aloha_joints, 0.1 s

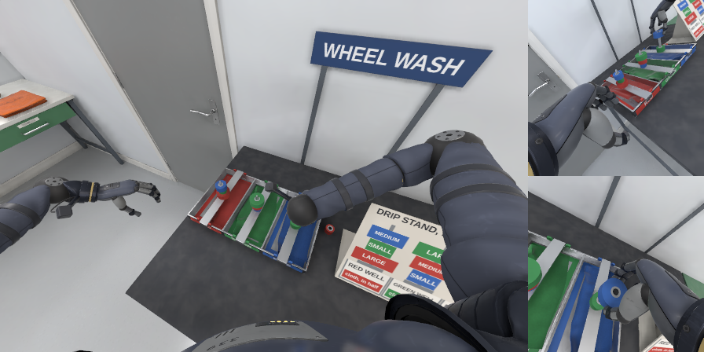R joints 83 38 -119 128 37 -96 147, 423 -177 150, 8 7 -99, 71 -70 1, 51, tips 14 13 124, 24 78 125, 6 79 126, -10 43 56, -22 42 51. L joints 42 64 -55 75 130 -64 -70, 504 343 166, -10 -34 -93, -50 83 -25, 60, tips 15 -9 124, 21 -84 125, 4 -84 125, -13 -84 122, -27 -86 109. Torso joints 847. Base. Head -8 50. Camera 127 -10 714, 64 -9 -77, -14 -99 0
[0.734, 1.125, -0.958, 1.307, 2.265, -1.118, -1.215, 0.63, 0.015, -0.009, 0.124, 0.021, -0.084, 0.125, 0.004, -0.084, 0.125, -0.013, -0.084, 0.122, -0.027, -0.086, 0.109, 1.443, 0.657, -2.071, 2.230, 0.651, -1.676, 2.569, 0.53, 0.014, 0.013, 0.124, 0.024, 0.078, 0.125, 0.006, 0.079, 0.126, -0.010, 0.043, 0.056, -0.022, 0.042, 0.051, 0.847, 0.000, 0.000, 0.000, -0.138, 0.873]

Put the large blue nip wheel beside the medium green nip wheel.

[0.734, 1.125, -0.958, 1.307, 2.265, -1.118, -1.215, 0.62, 0.015, -0.009, 0.124, 0.021, -0.084, 0.125, 0.004, -0.084, 0.125, -0.013, -0.084, 0.122, -0.027, -0.086, 0.109, 1.434, 0.655, -2.074, 2.222, 0.641, -1.671, 2.571, 0.38, 0.015, 0.027, 0.122, 0.024, 0.071, 0.125, 0.006, 0.072, 0.124, -0.010, 0.042, 0.056, -0.022, 0.042, 0.051, 0.847, 0.000, 0.000, 0.000, -0.138, 0.873]
